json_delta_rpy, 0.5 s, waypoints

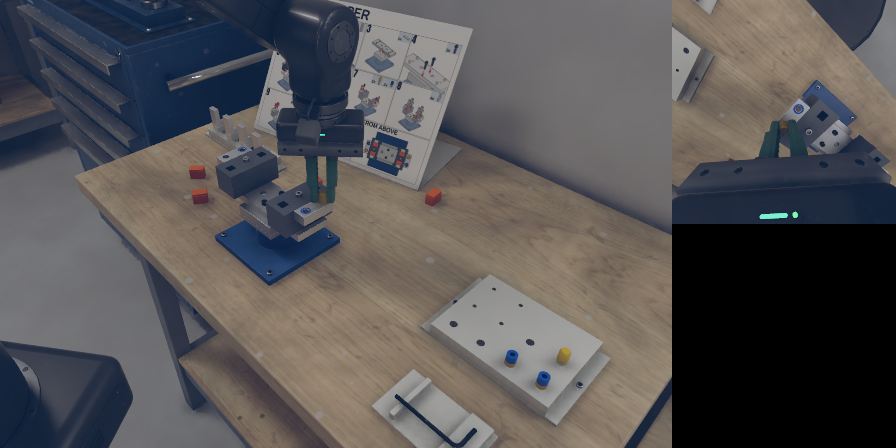R 440 -314 947, 0 0 -100, -11 99 0, 13. Base. Camera -166 -437 1386, 77 13 -63, 16 -99 -1

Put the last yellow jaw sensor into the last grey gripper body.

{"arm": {"position": {"x": 0.4, "y": 0.1, "z": -0.8}, "rotation": {"roll": -0.1, "pitch": 0.0, "yaw": 0.0}, "grip": 0.23}}
